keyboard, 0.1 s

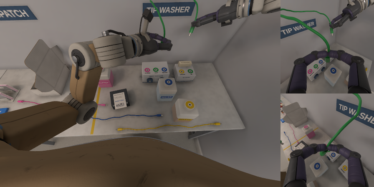R 225 254 493, -69 55 48, 63 13 76, 0, tips 0 -9 130, 0 7 131. L 87 248 376, 68 30 67, 71 -4 -71, 0, tips 0 9 130, 0 -6 131. Base. Head 6 60. Camera 1526, 0 87 49, 100 0 0

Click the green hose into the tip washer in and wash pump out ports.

R> d1 B 3 -19 0.3
